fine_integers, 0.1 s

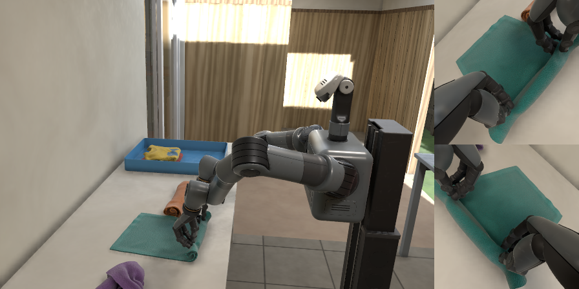R 523 -100 853, -36 2 -93, 91 22 -35, 1, tips 19 41 122, 25 59 125, 6 59 125, -13 52 121. L 528 70 854, -37 2 -93, -88 31 36, 0, tips 16 -50 119, 24 -55 124, 6 -55 123, -13 -51 121. Base. Camera 332 1263 1605, 9 -95 -30, -99 -11 3
52264,-9965,85339,-17655,-22047,3080,143,1860,4096,12204,2454,5881,12520,560,5895,12481,-1300,5191,12139,52794,6989,85378,16540,-22949,-3399,0,1649,-5021,11889,2426,-5549,12404,560,-5517,12256,-1295,-5140,12124,0,0,0

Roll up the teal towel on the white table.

53177,-10054,85051,-17015,-21269,3832,0,2161,6950,10729,2264,3779,11601,560,4716,11986,-1303,5134,12139,53635,6989,85068,15939,-22125,-4274,0,2090,-6870,10857,2233,-3817,11603,560,-4885,12011,-1304,-5132,12125,-20,0,0
